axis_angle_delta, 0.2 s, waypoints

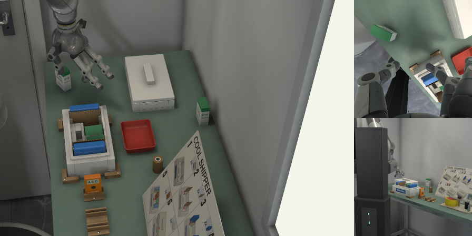R 473 79 151, 1 -3 -100, 38 -93 3, 66, tips 0 -46 176, 30 124 157, 0 44 178, -30 120 161. Base. Camera -331 -1225 1394, 51 51 -69, 74 -67 4

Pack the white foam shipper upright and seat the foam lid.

position: 1.4 5.3 -0.1; rotation: 0.01 -0.04 -1.00 12.5; gripper: 6.7; thumb: 0.0 -0.1 0.0; index: 0.0 0.0 0.0; middle: 0.0 0.0 0.0; ring: 0.0 0.5 -0.4
